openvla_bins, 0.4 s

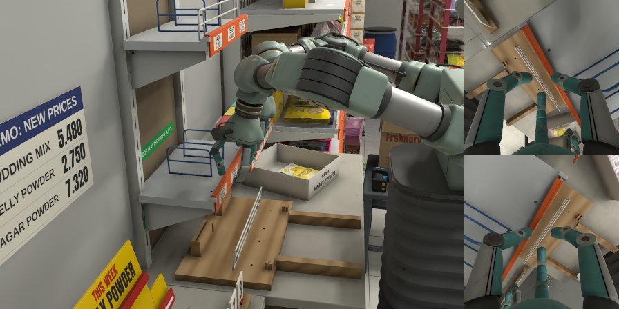R 48 -28 1395, -20 90 40, 96 27 -13, 36, tips 0 -27 146, 22 13 146, -22 13 146. L 4 44 1212, -20 90 40, -96 -27 12, 37, tips 0 27 147, 23 -13 146, -22 -13 146. Base. Camera 1517, -3 -93 -36

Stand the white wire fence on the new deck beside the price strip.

153 175 142 137 113 162 66 128 128 128 128 128 128 128 128 128 152 175 142 138 115 164 66 128 128 128 128 128 128 128 128 128 128 128 128
